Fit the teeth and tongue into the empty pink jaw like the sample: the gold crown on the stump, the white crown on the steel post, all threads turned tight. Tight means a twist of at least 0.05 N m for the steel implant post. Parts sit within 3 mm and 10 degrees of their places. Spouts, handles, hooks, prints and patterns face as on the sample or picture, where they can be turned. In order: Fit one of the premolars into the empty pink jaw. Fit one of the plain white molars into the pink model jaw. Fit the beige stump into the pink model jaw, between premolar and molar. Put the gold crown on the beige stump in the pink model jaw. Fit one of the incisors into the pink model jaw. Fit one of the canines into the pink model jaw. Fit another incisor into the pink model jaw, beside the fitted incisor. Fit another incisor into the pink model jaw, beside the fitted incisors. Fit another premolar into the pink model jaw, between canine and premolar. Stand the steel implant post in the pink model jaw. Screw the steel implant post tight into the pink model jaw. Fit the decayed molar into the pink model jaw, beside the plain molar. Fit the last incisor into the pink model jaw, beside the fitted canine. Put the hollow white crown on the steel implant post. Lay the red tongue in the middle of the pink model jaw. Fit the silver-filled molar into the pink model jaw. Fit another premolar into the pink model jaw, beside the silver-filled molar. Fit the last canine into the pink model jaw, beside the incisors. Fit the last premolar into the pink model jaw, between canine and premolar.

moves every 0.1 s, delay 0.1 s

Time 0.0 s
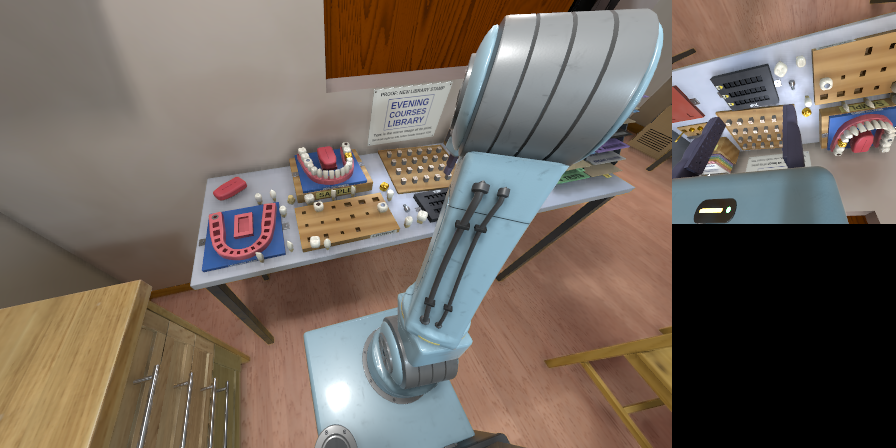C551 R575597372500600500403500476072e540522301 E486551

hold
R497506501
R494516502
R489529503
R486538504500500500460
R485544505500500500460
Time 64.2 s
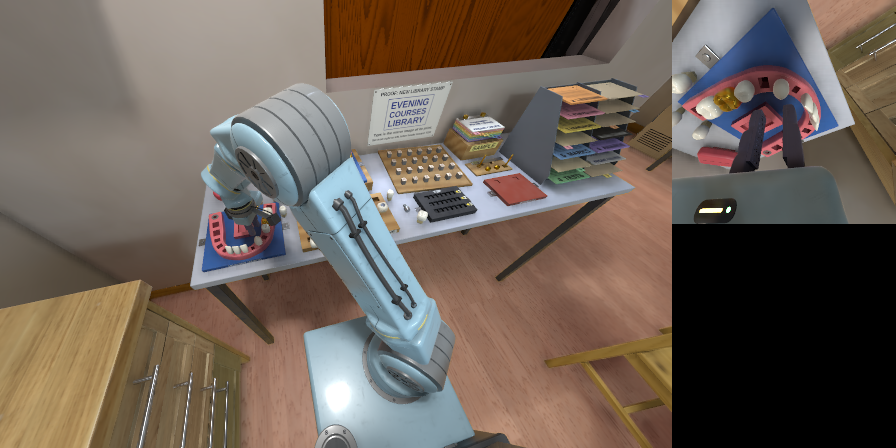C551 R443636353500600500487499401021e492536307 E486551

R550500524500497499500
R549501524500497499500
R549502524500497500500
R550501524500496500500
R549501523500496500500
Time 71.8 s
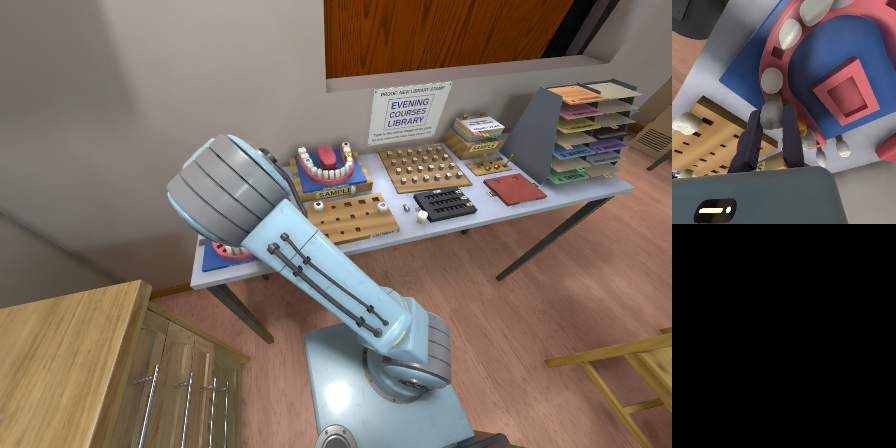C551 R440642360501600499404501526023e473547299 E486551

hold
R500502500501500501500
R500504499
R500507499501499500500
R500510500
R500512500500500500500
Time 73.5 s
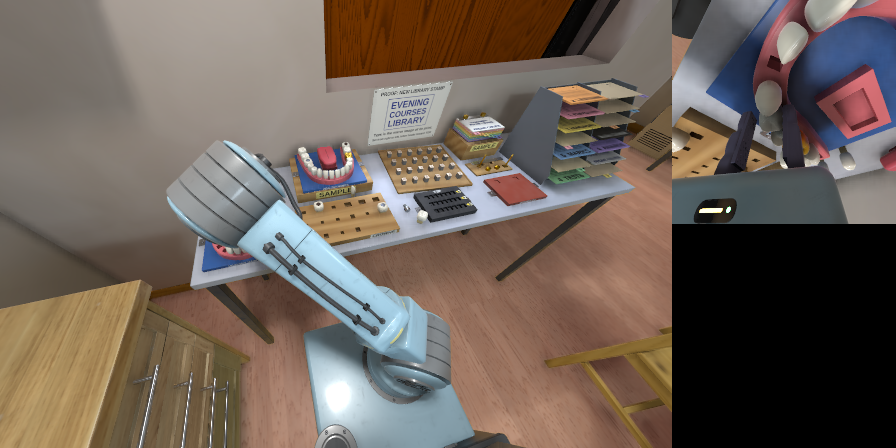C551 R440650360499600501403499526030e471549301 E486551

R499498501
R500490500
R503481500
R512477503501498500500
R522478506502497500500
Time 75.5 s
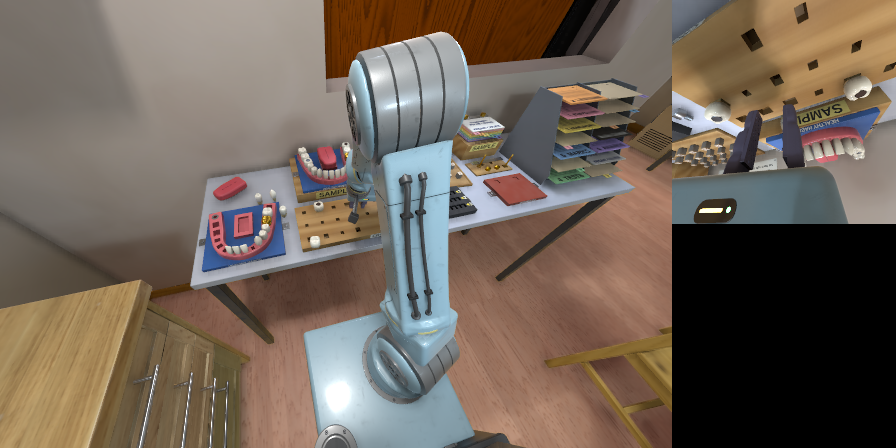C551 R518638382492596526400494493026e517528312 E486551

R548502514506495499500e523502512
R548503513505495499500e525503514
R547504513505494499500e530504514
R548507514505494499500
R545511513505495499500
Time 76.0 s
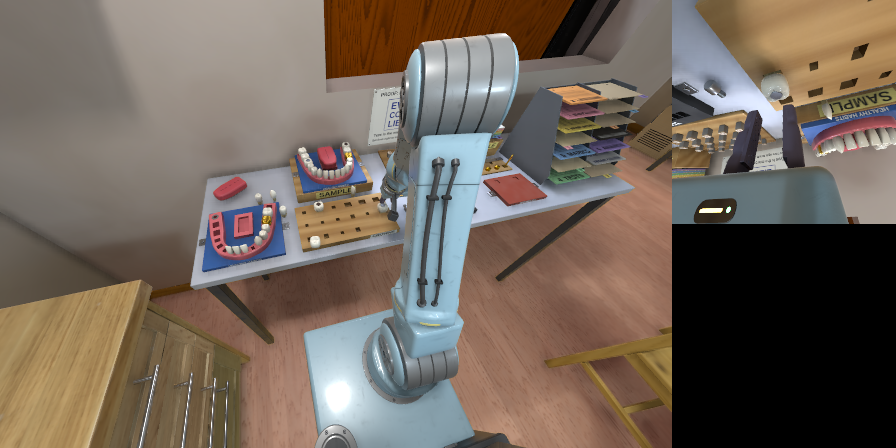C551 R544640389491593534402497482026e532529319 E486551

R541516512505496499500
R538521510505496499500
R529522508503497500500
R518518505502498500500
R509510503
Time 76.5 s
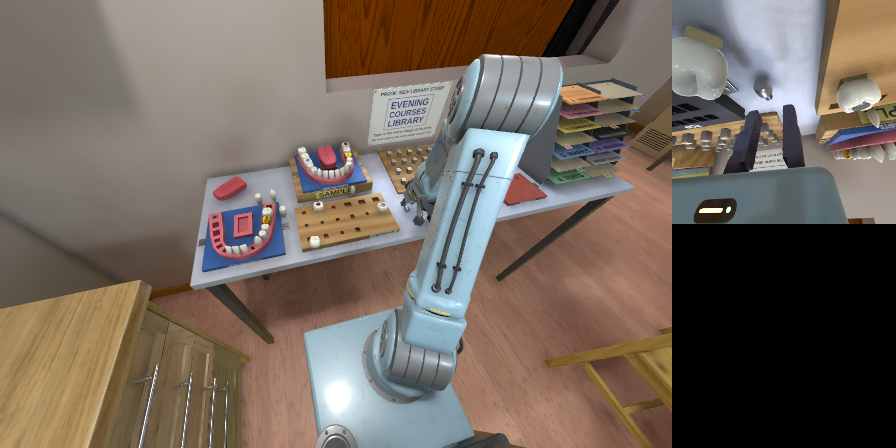C551 R563650394489591540403499476026e552535328 E486551

R504504501
hold
hold
R500503499500500499500
R500507498
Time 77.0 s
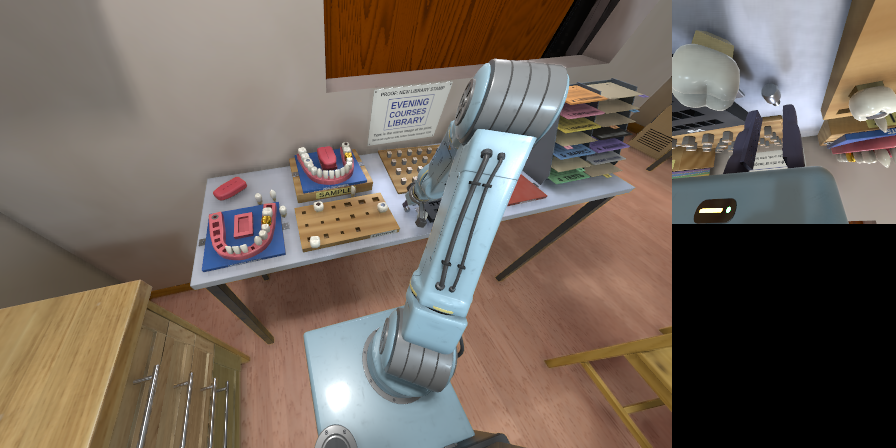C551 R565652394489591541403500475026e557537329 E486551

R500513498
R501516499501499500500
R501513500
R502506501500500500500
R500501501
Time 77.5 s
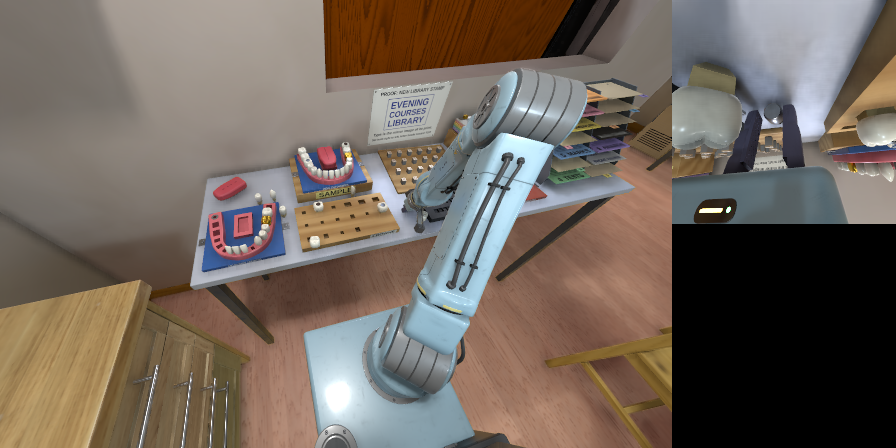C551 R565658394489591541403500474026e565540331 E486551

hold
hold
R500500500500500500488
hold
hold
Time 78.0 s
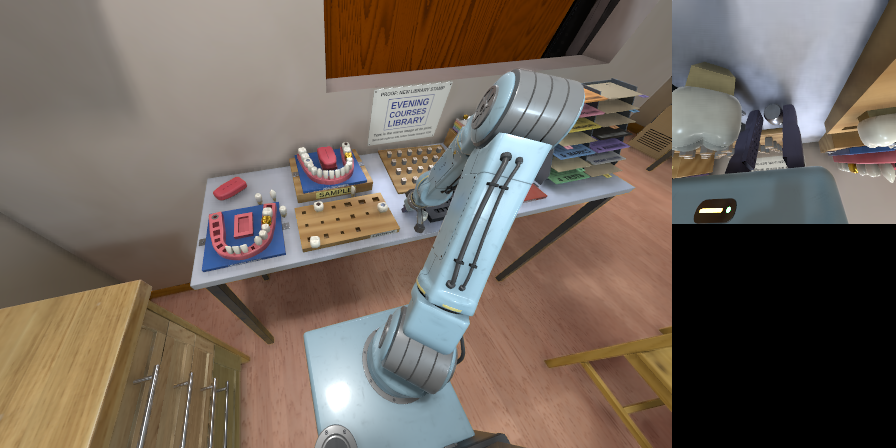C551 R565658394489591541403500474021e566541331 E486551

hold
hold
R500500500500500500493
R500500500500500500504
hold
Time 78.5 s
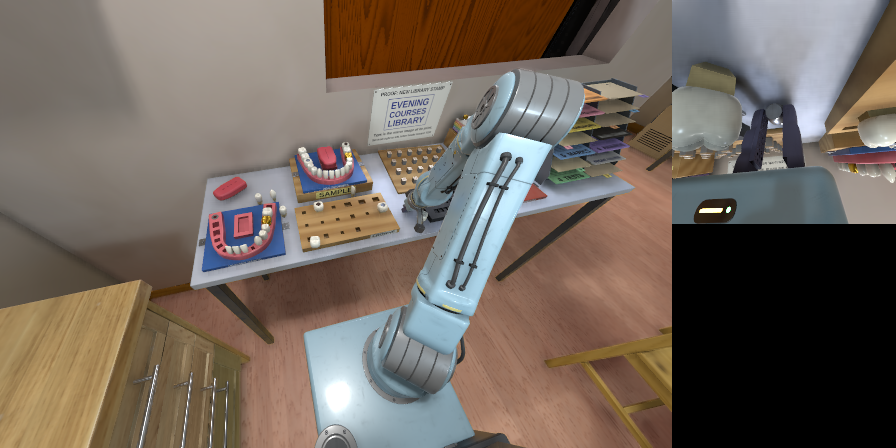C551 R565658394489591541403500474019e565541331 E486551

hold
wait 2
R495491500499501501500
R488481499498502503500
R477473498496503504500
R472472497493504505500e461485487
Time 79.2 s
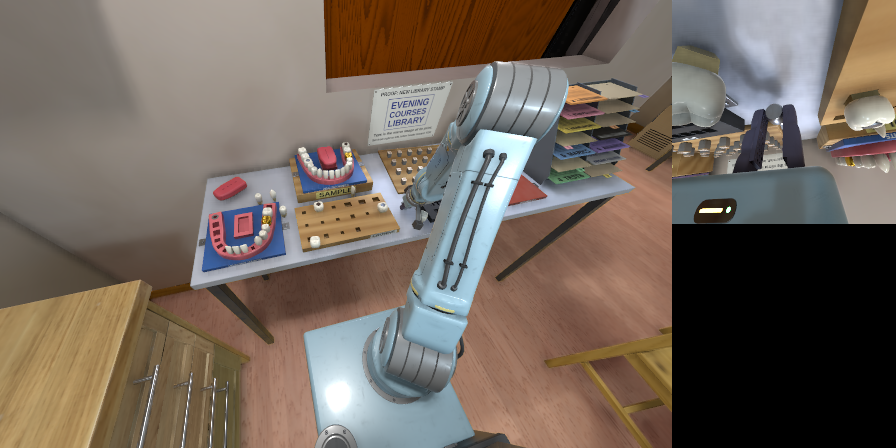C551 R562653394488591539403497476019e558538331 E486551

R464472497491505507500
R457475496490507509500
R451481496489507509500
R447488496488508510500
R444493496487508510500
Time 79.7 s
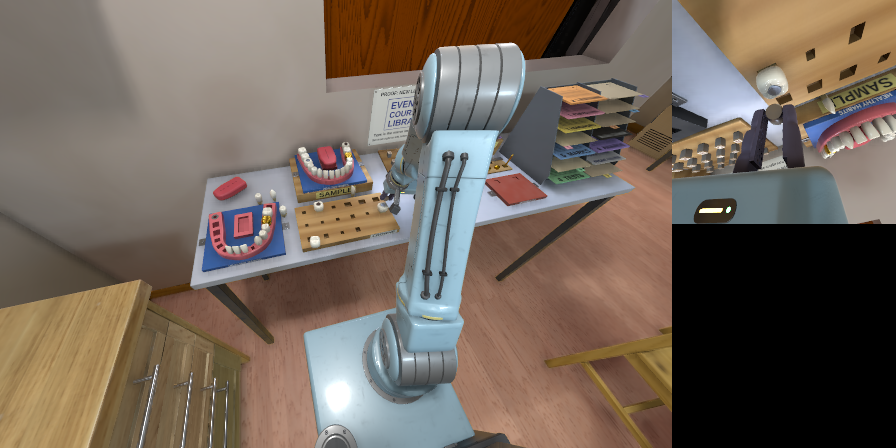C551 R539640392478594525403480489019e539532324 E486551

R444495496486508509500
R443495496486508509500
R444496496486509509500
R444495497486509509500
R442495496485508509500
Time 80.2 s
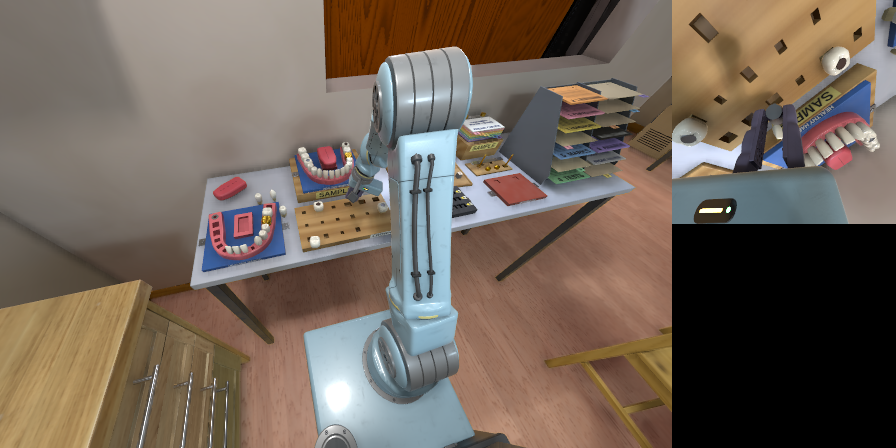C551 R509637390464593506408464512019e526533326 E486551

R444496496485507508500
R443496496485508507500
R443497497484508507500
R445497497485507507500e477514511
R444496497484507506500
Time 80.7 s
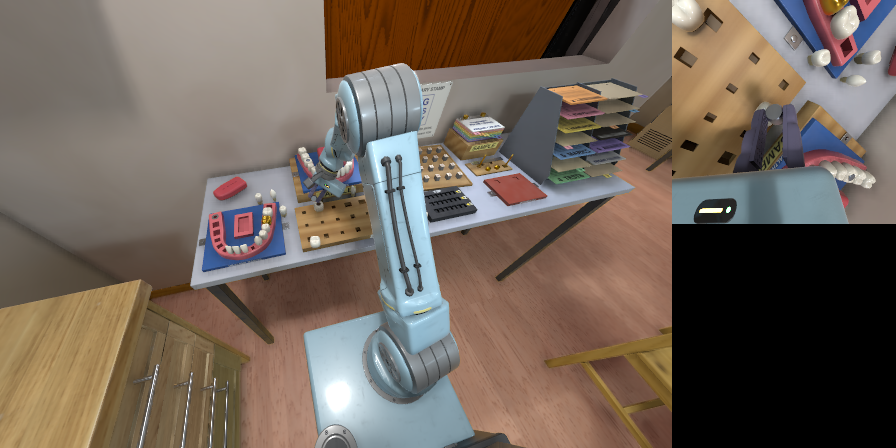C551 R478635388451586486417459537019e515539331 E486551

R443496496484507506500
R444497496484507506500
R444498496484507505500
R445499496484506504500
R444501496483506504500
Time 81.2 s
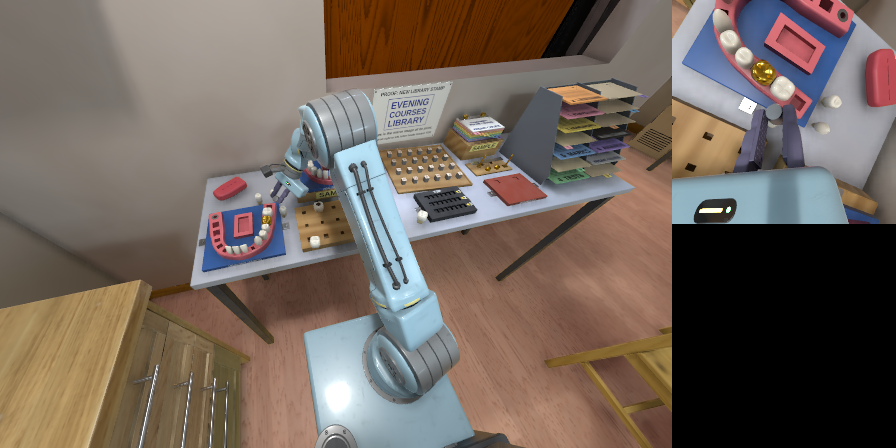C551 R447633386441574469427466559019e503548337 E486551

R445504497483506504500
R445508497483505504500
R446510497484505504500
R446511497484505503500
R447512496484504503500
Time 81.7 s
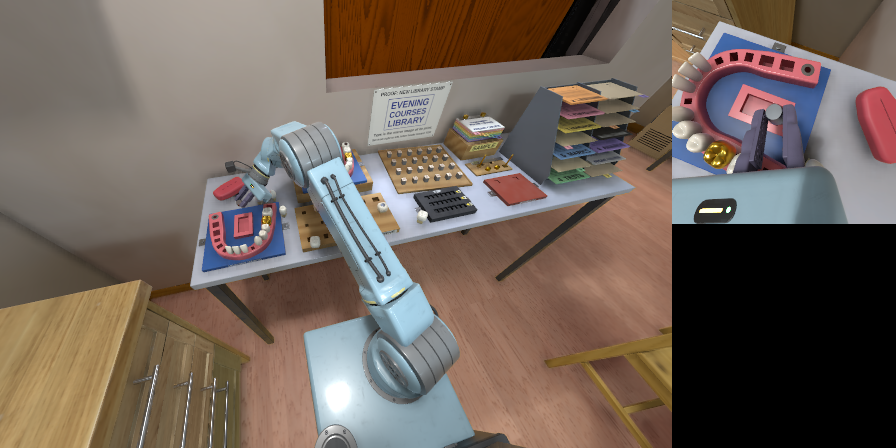C551 R417637384433558454435483574019e489565345 E486551

R451512497485504503500
R459510497487503502500
R468508498490502502500
R480506499494502501500
R492502500
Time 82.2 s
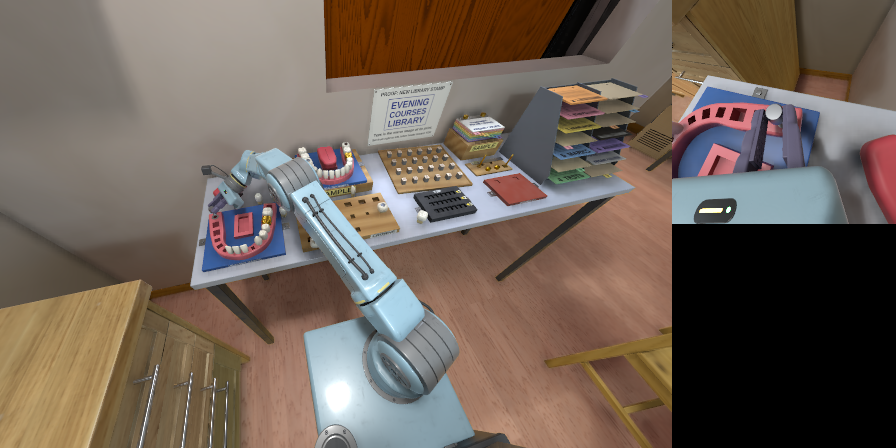C551 R395642382428543445439499579019e478587349 E486551

hold
hold
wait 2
R502502501499500501500
R503503501498500501500
R502506501
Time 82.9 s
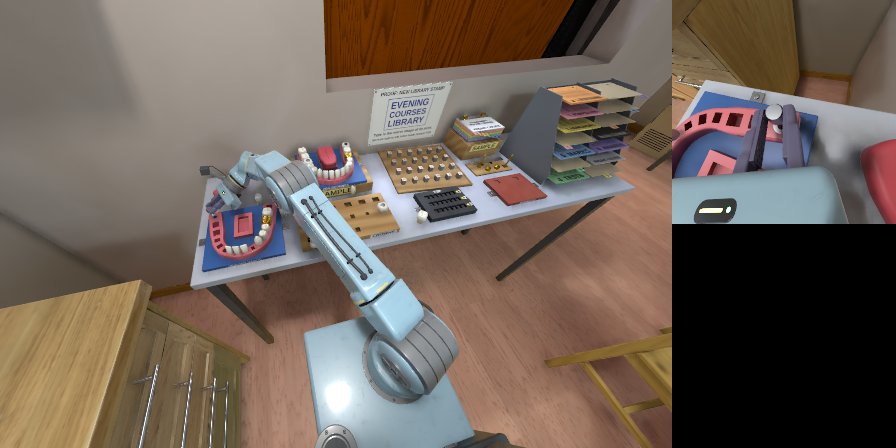C551 R394643382428542445440500580019e477589350 E486551

R500508500
R500509500
R500509500
R500509500
R500508500
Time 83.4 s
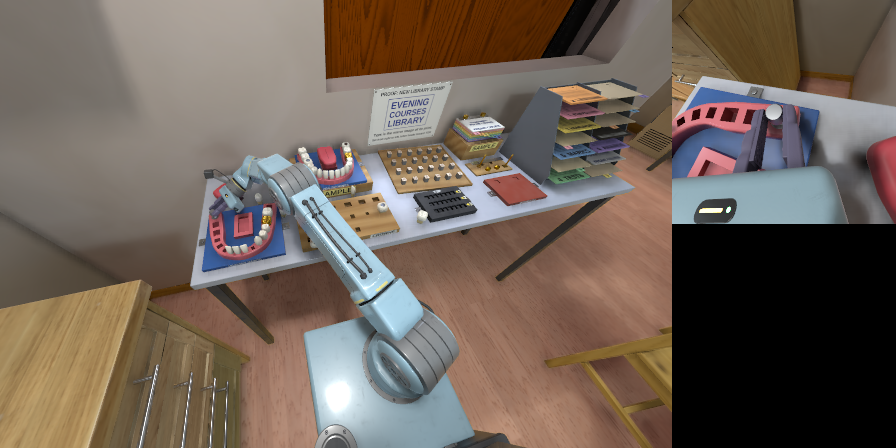C551 R395647382427541445440501580019e477592351 E486551

R499505500
hold
hold
R500503501500504500500e499492495
R500502501500508500500
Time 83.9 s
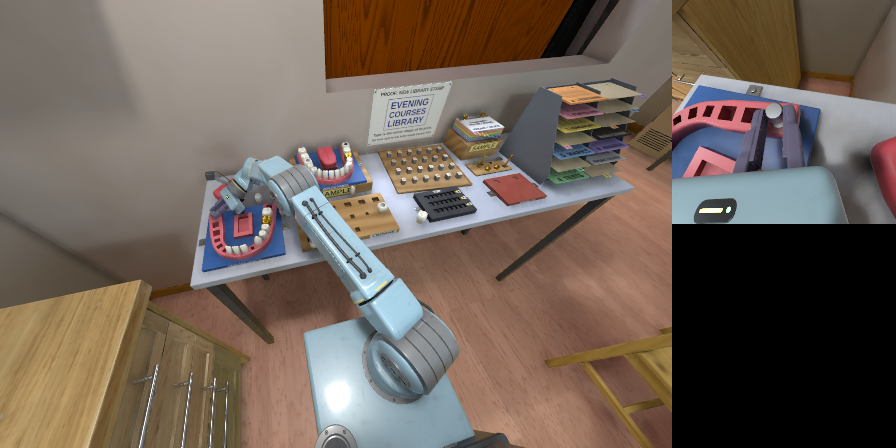C551 R395648383427540444440501580019e477593351 E486551

R501501501500510500500
R501501501500509500500
R500501501500506500500
hold
hold
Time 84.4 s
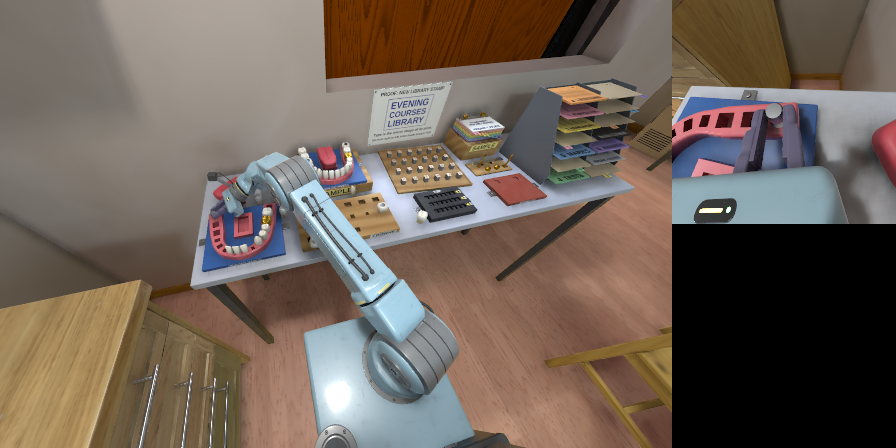C551 R395648383420540455452501588019e478585349 E486551

R499501502500500500510
R499501502500500500505
R501503503501500499500
R503504503502500499500
R501503503
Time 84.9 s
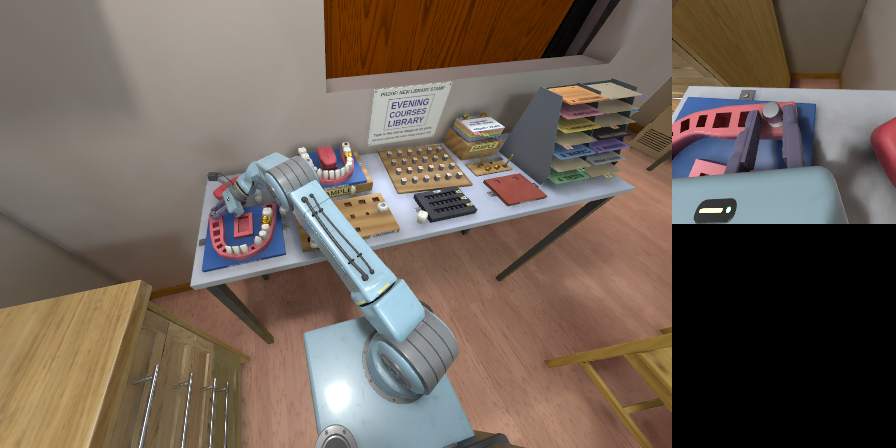C551 R395649383420540456452501588024e478586349 E486551

R498501503
R491500498
R484500493
R479500490
R481499490500501500500
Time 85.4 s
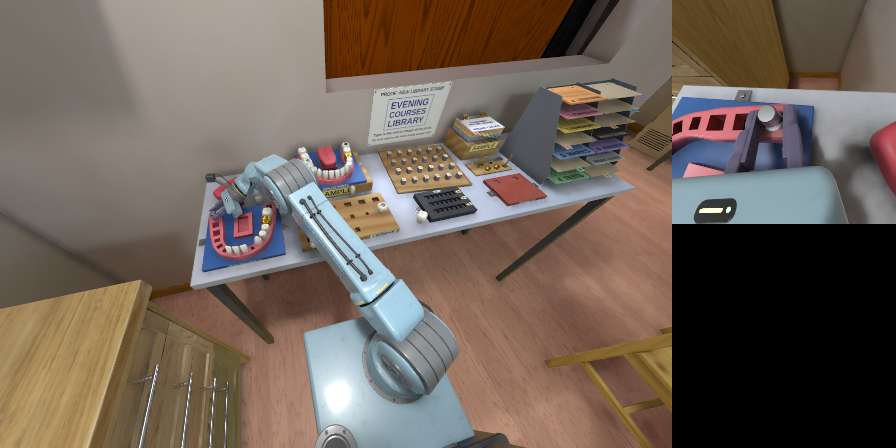C551 R393650383420541456451500587025e476588348 E486551

R490499492
R501499494
R510500500
R516500506
R519500509
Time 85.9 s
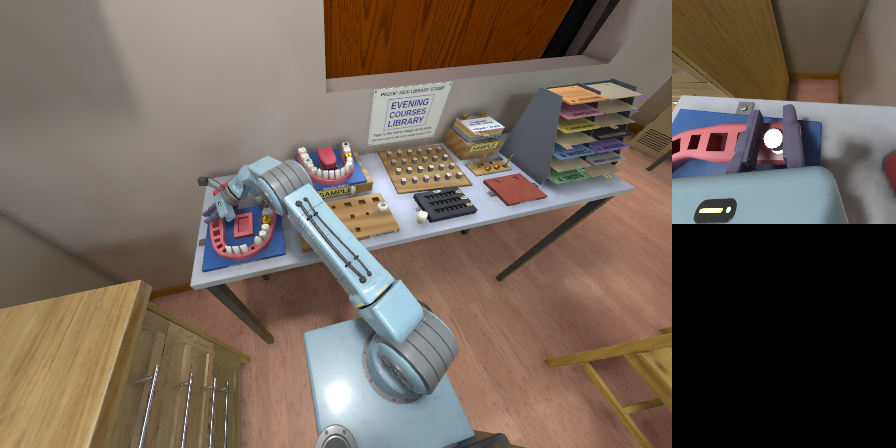C551 R390650380420541457452500588024e475586346 E486551

R518499510
R510499508
R500500506
R491501501
R485500494
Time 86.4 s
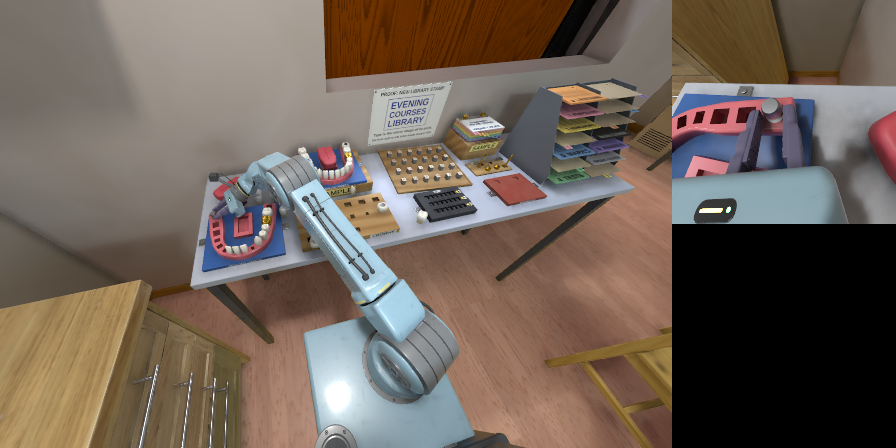C551 R396649384420541457452500588024e478586349 E486551

R482500492
R483500492
R491500492
R501499494
R510500500
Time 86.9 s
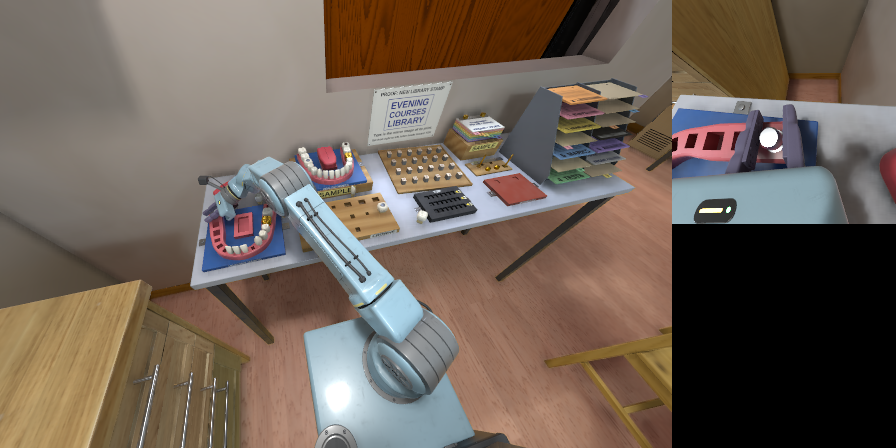C551 R389650380420541456452500588024e474588347 E486551

R514500506
R516500508
R515499508
R508500507
R500500506
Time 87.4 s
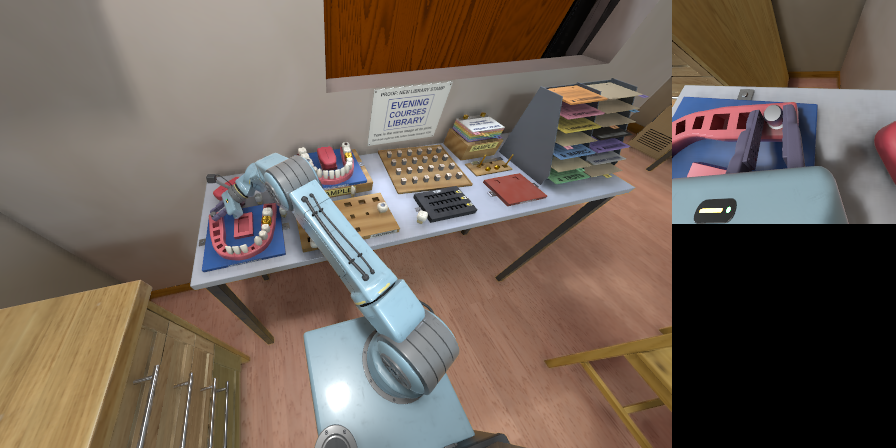C551 R395649383420542457452500588024e478585348 E486551

R491501501
R487500495
R485499493
R485499493
R492499493
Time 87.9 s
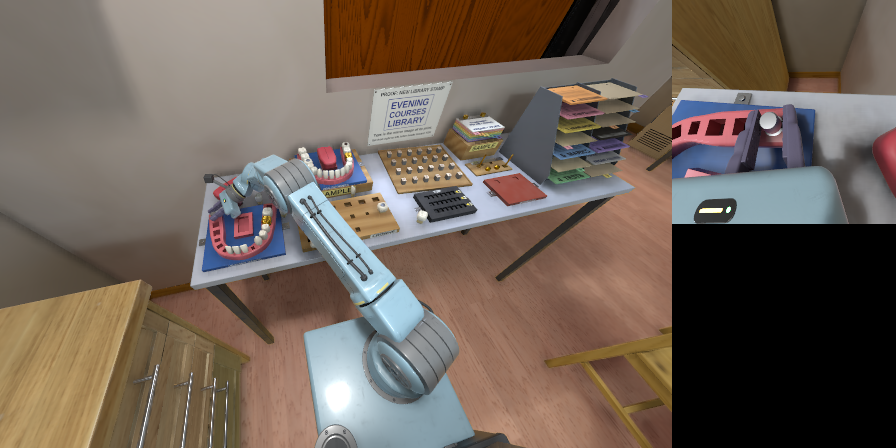C551 R392650382420542456452500588025e476587348 E486551

R501500494
R509500499
R512500505
R514499507
R513499507
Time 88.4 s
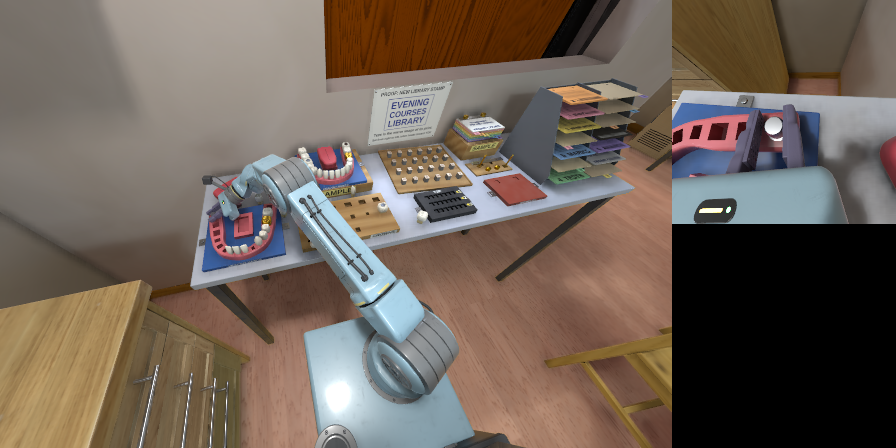C551 R393650381420541457452500588024e477586348 E486551

R507500507
R499500506
R492501501
R488500496e491504494
R486499494
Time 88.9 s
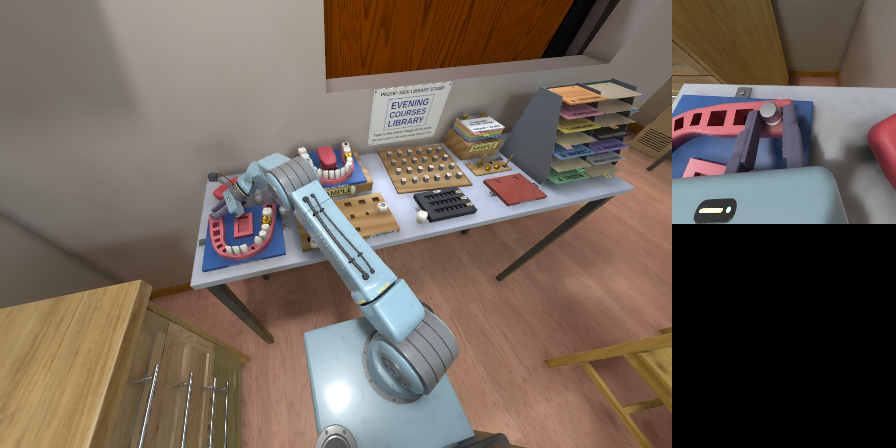C551 R395650384420541456452500588025e478587349 E486551

R487499494
R494499494
R501500494
R507500498
R511500504
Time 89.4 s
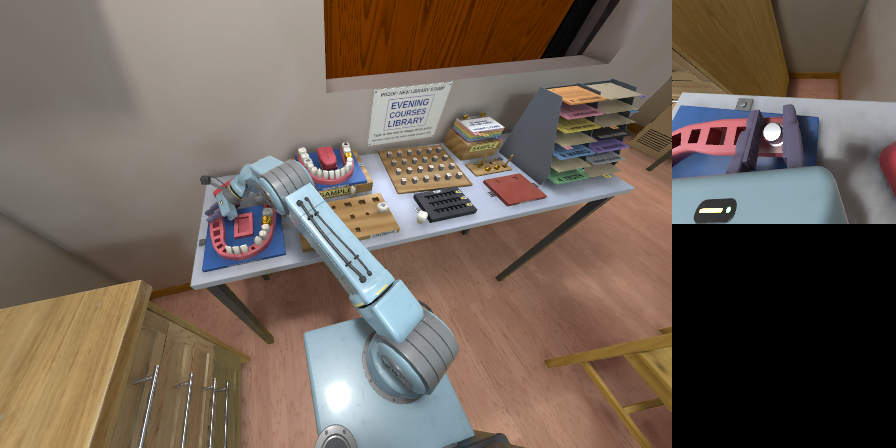C551 R391650380420542456452500588024e475586347 E486551

R513500506
R512499506
R506499506
R500500506
R493501502
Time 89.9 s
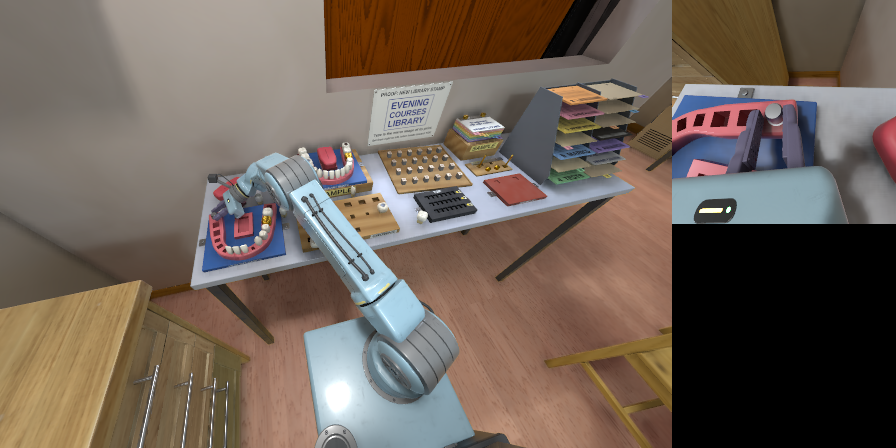C551 R395649383420541457452500588024e478585348 E486551

R489500497
R487500494
R488500494
R493499495
R498499497
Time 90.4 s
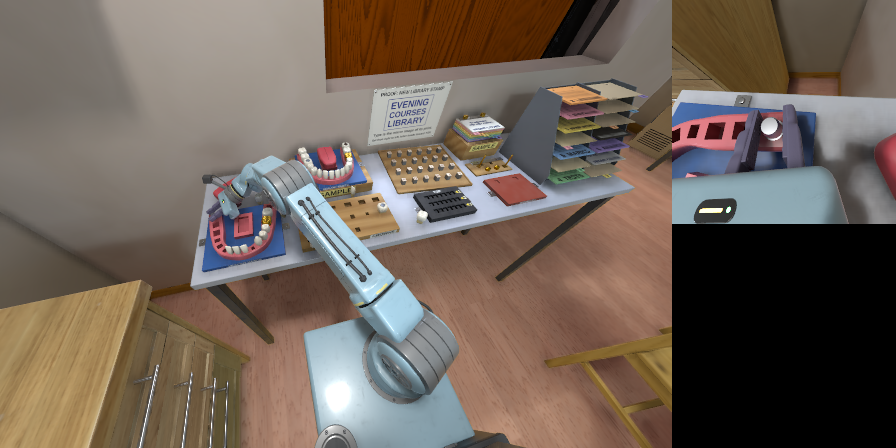C551 R391650382420542456452500588025e475588347 E486551

R505500501
R509500504
R507500504
hold
hold
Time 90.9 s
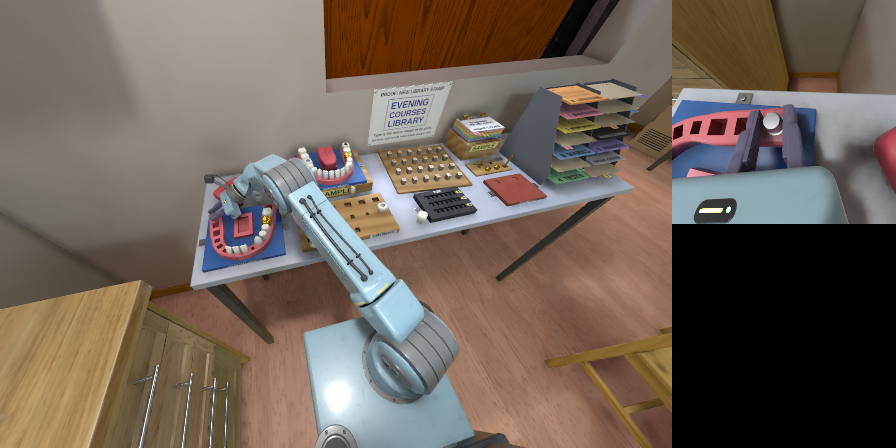C551 R393650382420541457452500588024e476586348 E486551

hold
R501499499500500499492
R502499497
R501499498501500500500
R500499500500501500500
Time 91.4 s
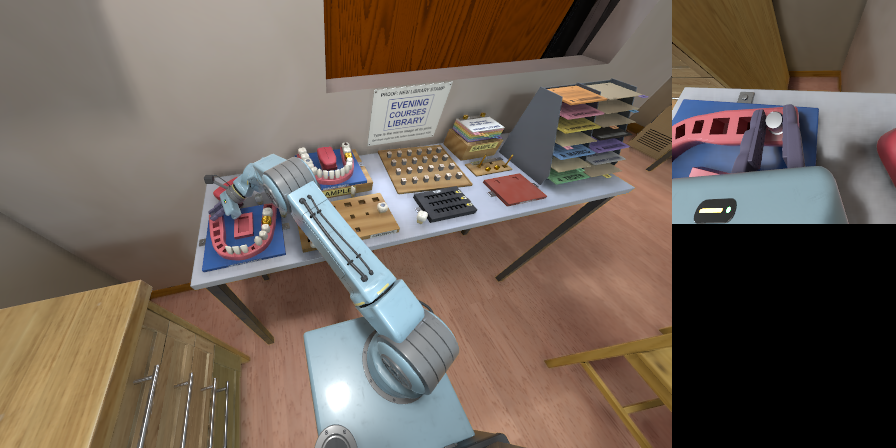C551 R393650382420542457452500588019e476585347 E486551

R500499501500508500500
R500499502500515500496
R501499502500519500500
R501499502500520500500
R501499502500519500500e499479484
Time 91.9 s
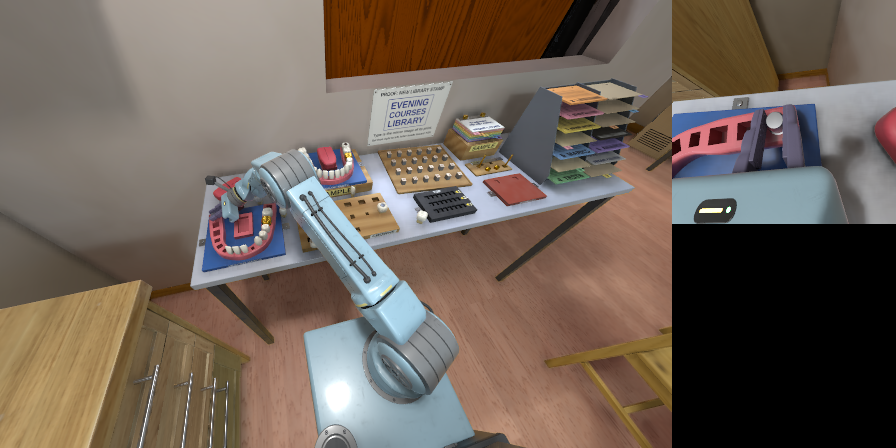C551 R393650382414542473470500595019e477578344 E486551

R501498502500519500500
R501498502500520500500
R501498502499518501500
R501499501499511501500
R501499500500504500500
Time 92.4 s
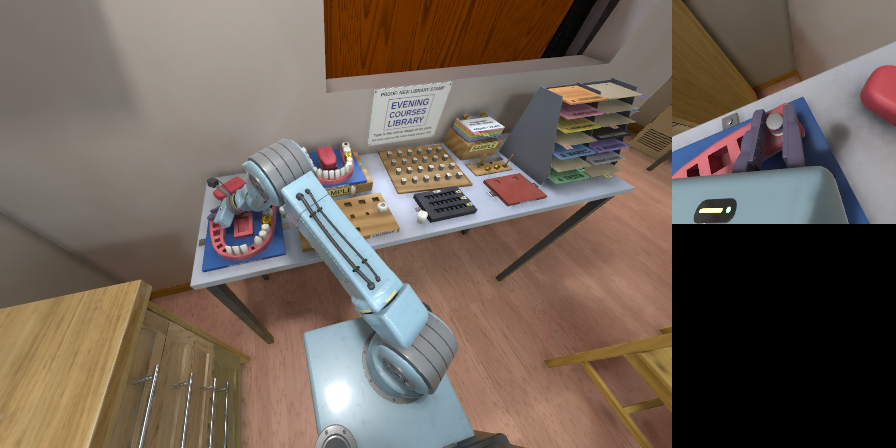C551 R394649383410542504505500600019e476569336 E486551

hold
hold
R501500500
R501501500500500500510
R501500502500500500508
R501500503
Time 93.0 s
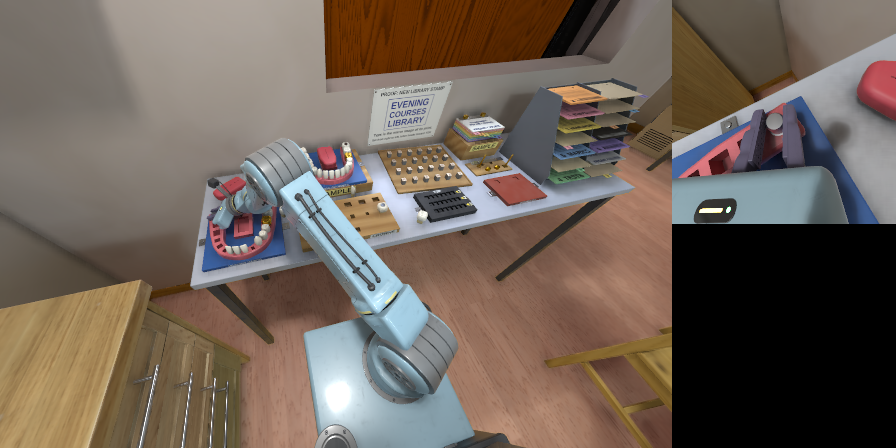C551 R394650383410543507508500600023e476568335 E486551

hold
R500499501
R500490500
R502481500500500499500
R512476501501499495500
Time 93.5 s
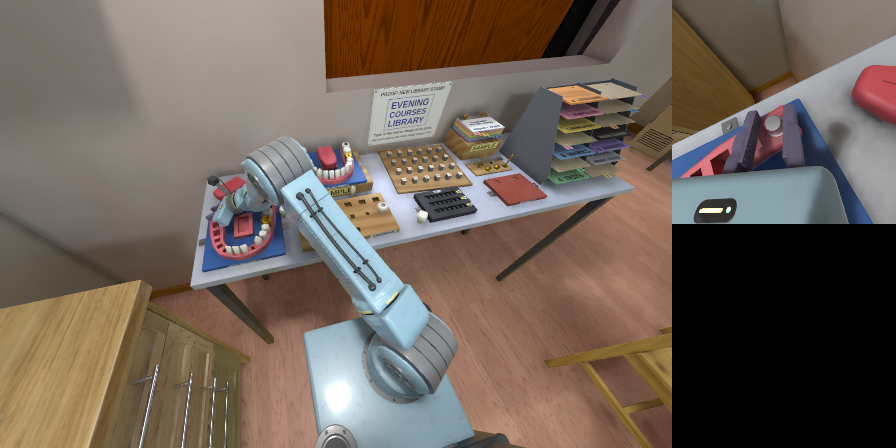C551 R395647384410543507508500600027e477567335 E486551

R524476503502498491500
R537481506502498487500
R545488506502498483511
R549492507502497482500
R550493507502497482500
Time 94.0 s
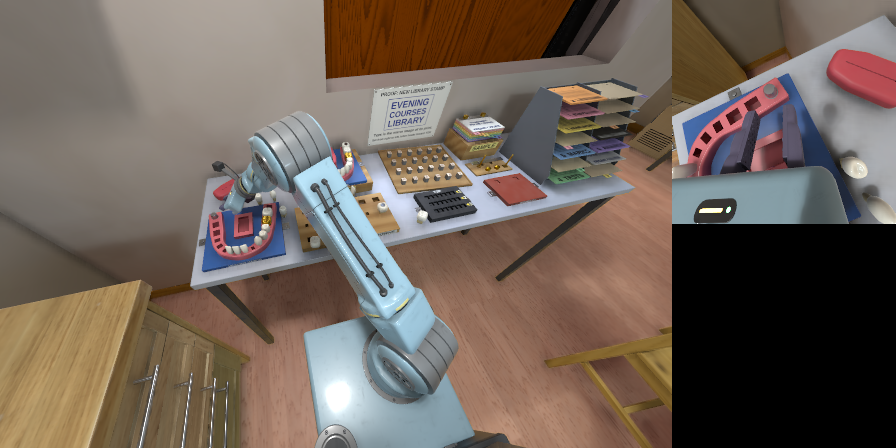C551 R412637386421561506504495600032e485554330 E486551

R550495508502497481500e508485487
R550495507502496481500
R549498506501496481500
R551500508501496481500
R551502507501496481500
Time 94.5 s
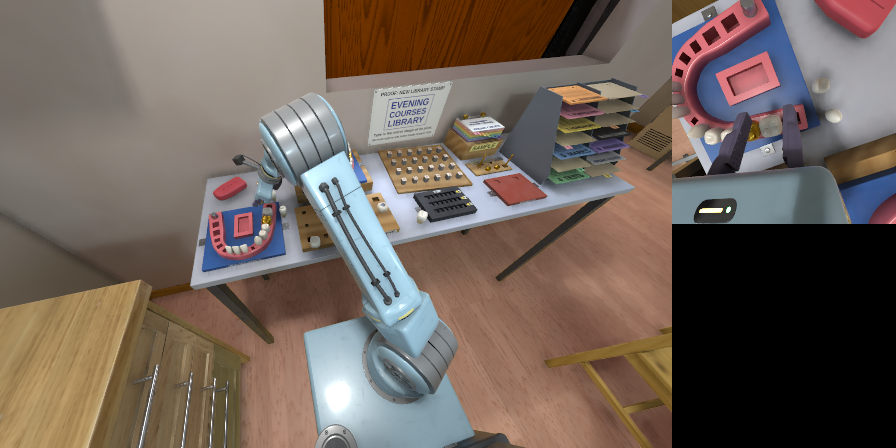C551 R438634390445584504495492600038e490546324 E486551

R550505507501496481500
R549508507500495482500
R550509507500495481500
R550509507500495481500
R549510507499495482500
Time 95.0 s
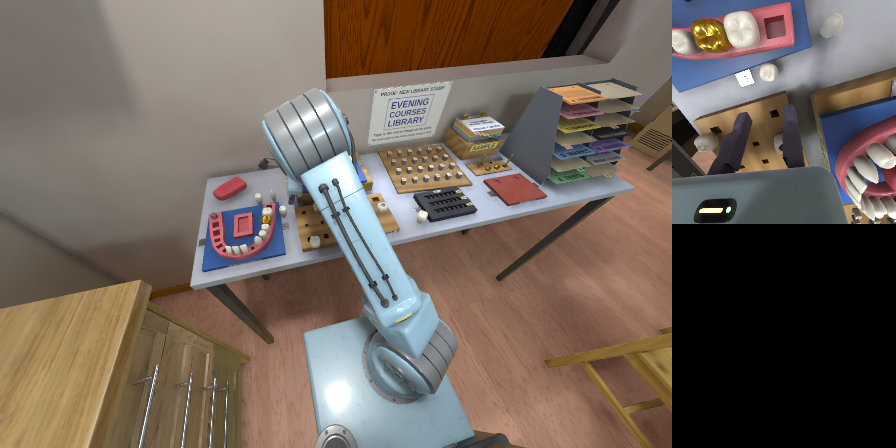C551 R465637394475597502484494598038e492545323 E486551

R545512507499496484500
R536514505499497486500
R524515503499497490500
R514515502500498494500
R506509501
